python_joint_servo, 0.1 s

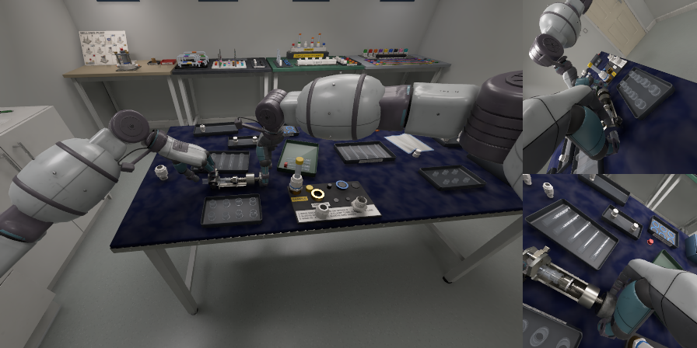R joints 129 27 -104 87 84 -72 61, 795 -28 35, -43 0 -90, 90 0 -43, 35, tips 22 19 153, 22 95 154, 9 54 92. L joints 81 45 -37 99 90 -73 -59, 769 181 60, 27 -12 -95, -1 99 -13, 17, tips 21 -32 153, 23 -85 155, 9 -55 93. Torso joints 305. Base. Head -1 40. Camera 252 -3 505, 76 -2 -64, -2 -100 0
right.servo_j([2.248, 0.478, -1.815, 1.518, 1.467, -1.259, 1.070])
right.gripper.move(0.035)
right.move_thumb(0.022, 0.019, 0.153)
right.move_index(0.022, 0.095, 0.154)
right.move_middle(0.009, 0.054, 0.092)
left.servo_j([1.406, 0.784, -0.645, 1.723, 1.564, -1.267, -1.027])
left.gripper.move(0.017)
left.move_thumb(0.021, -0.032, 0.153)
left.move_index(0.023, -0.085, 0.155)
left.move_middle(0.009, -0.055, 0.093)
torso.move(0.305)
base.move(0.000, 0.000, 0.000)
head.move(-0.023, 0.703)

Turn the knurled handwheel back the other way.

right.servo_j([2.242, 0.473, -1.818, 1.510, 1.467, -1.259, 1.066])
right.move_thumb(0.022, 0.020, 0.153)
right.move_index(0.022, 0.095, 0.155)
left.servo_j([1.408, 0.776, -0.672, 1.705, 1.533, -1.277, -1.031])
left.gripper.move(0.015)
left.move_thumb(0.021, -0.031, 0.153)
left.move_index(0.025, -0.081, 0.155)
torso.move(0.304)
head.move(-0.026, 0.704)
